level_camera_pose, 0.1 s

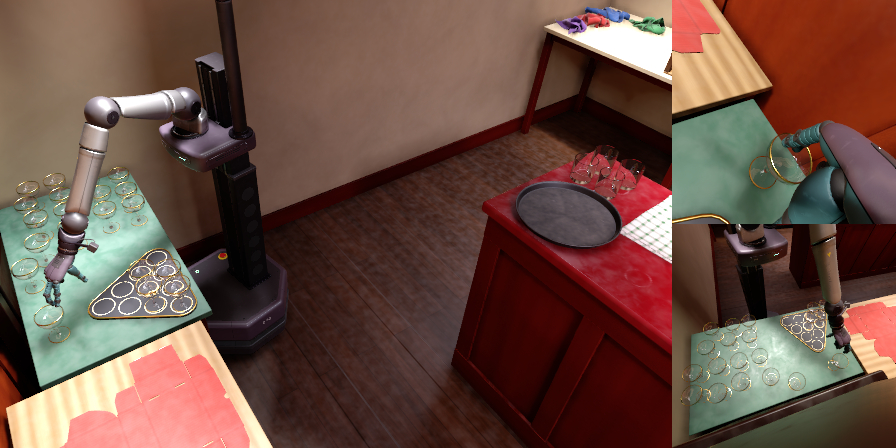R -855 1319 1163, 1 100 0, -52 1 -85, 96, tips 15 -12 123, 24 103 125, 7 107 125, -10 40 66, -22 39 60. Base. Camera 1483, 0 66 75, 100 0 0
R286830541501600500448501415096t500500500i500500500m500500500r500500500l500500500 B500500500

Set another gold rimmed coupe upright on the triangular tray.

R274833531500600500445500416096i500503499
